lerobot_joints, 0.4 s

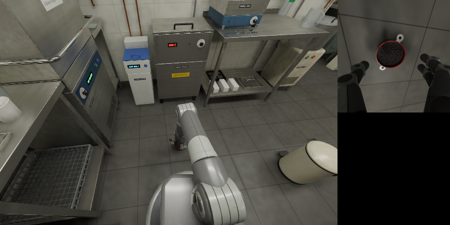R joints -9 90 -4 80 24 -2 -23, 612 38 119, 22 -5 -98, 96 17 20, 133, tips 0 -80 176, 30 78 178, 0 77 178, -30 125 157. Torso joints 424. Base. Camera 17 156 1288, 64 -1 -77, -1 -100 0
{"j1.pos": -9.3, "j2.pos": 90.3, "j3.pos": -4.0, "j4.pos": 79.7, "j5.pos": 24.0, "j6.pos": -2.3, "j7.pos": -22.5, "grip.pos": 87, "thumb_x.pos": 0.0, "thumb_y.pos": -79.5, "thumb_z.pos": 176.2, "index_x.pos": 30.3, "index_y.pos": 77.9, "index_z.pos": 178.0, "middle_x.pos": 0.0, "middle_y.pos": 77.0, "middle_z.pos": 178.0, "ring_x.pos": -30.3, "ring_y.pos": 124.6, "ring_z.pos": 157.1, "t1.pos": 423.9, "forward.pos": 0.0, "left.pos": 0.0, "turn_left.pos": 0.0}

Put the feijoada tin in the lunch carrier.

{"j1.pos": -10.3, "j2.pos": 99.2, "j3.pos": -5.4, "j4.pos": 69.2, "j5.pos": 24.0, "j6.pos": -0.5, "j7.pos": -21.9, "grip.pos": 80, "thumb_x.pos": 0.0, "thumb_y.pos": -76.2, "thumb_z.pos": 176.1, "index_x.pos": 30.3, "index_y.pos": 69.8, "index_z.pos": 178.0, "middle_x.pos": 0.0, "middle_y.pos": 68.6, "middle_z.pos": 177.9, "ring_x.pos": -30.3, "ring_y.pos": 124.5, "ring_z.pos": 157.2, "t1.pos": 423.9, "forward.pos": 0.0, "left.pos": 0.0, "turn_left.pos": 0.0}
